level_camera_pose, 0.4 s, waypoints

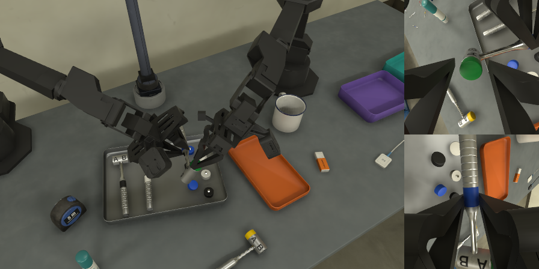R -41 578 452, 60 78 18, 74 -63 26, 15. L -7 537 392, -56 77 -29, 14 44 89, 38. Camera 717, 0 76 65, 100 0 0
R490644363560578518574437526015 L498634348444577471514544589038

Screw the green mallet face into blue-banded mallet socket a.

R490645363560578518573437525006 L498634348444578471445491583039
